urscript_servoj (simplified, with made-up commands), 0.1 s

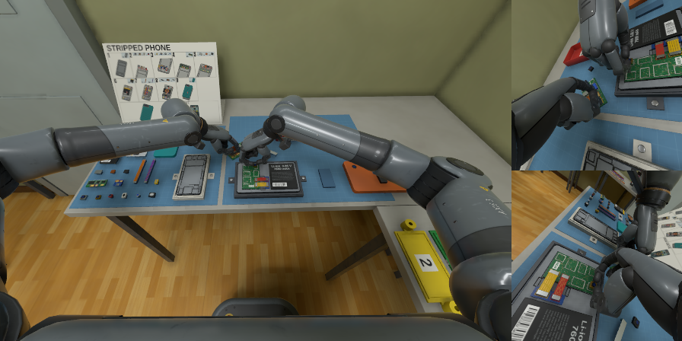R joints 57 41 -58 97 83 -64 -20, 556 0 833, -7 -7 -100, 17 98 -8, 0, tips 16 35 108, 25 56 110, 6 45 64, -14 43 57. L joints 66 62 -78 104 78 -41 8, 601 118 827, -4 5 -100, -64 77 6, 0, tips 35 -77 95, 29 -110 121, 6 -40 65, -13 -38 59. Torso joints 590. Base. Head 0 52. Camera 126 0 1338, 62 0 -78, -1 -100 0
right: servoj([0.9915, 0.7154, -1.0123, 1.6909, 1.4491, -1.1095, -0.3564])
right: rq_move(255)
right: set_thumb([0.016, 0.035, 0.108])
right: set_index([0.025, 0.056, 0.110])
right: set_middle([0.006, 0.045, 0.064])
right: set_ring([-0.014, 0.043, 0.057])
left: servoj([1.1573, 1.0885, -1.3657, 1.8157, 1.3600, -0.7193, 0.1382])
left: rq_move(255)
left: set_thumb([0.035, -0.077, 0.095])
left: set_index([0.029, -0.110, 0.121])
left: set_middle([0.006, -0.040, 0.065])
left: set_ring([-0.013, -0.038, 0.059])
set_torso([0.590])
set_base([0.000, 0.000, 0.0000])
set_head([-0.0054, 0.8998])

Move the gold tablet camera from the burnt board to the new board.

right: servoj([0.9886, 0.7001, -0.9926, 1.6435, 1.5156, -1.1269, -0.4250])
right: set_thumb([0.020, 0.047, 0.101])
right: set_index([0.024, 0.044, 0.101])
right: set_ring([-0.013, 0.043, 0.057])
left: set_thumb([0.036, -0.077, 0.095])
left: set_index([0.030, -0.110, 0.121])
left: set_ring([-0.013, -0.038, 0.060])
set_base([0.000, 0.000, 0.0003])
set_head([-0.0058, 0.8975])
